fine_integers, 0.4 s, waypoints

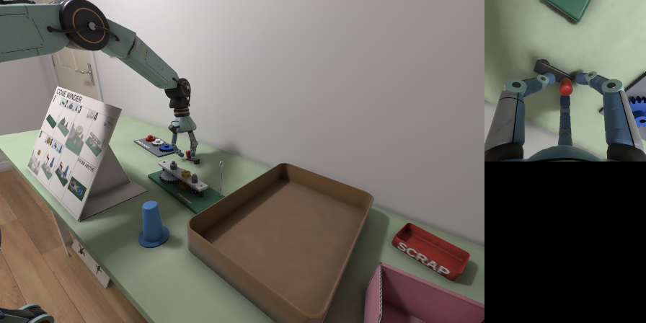R 639 -77 33, -5 -21 -98, 24 94 -22, 38, tips 0 -27 146, 23 14 147, -24 14 146. Base. Camera -2 -637 403, 81 39 -43, 47 -88 8
63948,-7697,3307,-3908,-30762,3414,3832,0,-2700,14626,2324,1353,14656,-2393,1372,14632,0,0,0

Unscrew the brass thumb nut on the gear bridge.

64018,-7106,5736,-3905,-30761,3415,3809,0,-2713,14598,2315,1335,14660,-2316,1380,14634,1,0,0
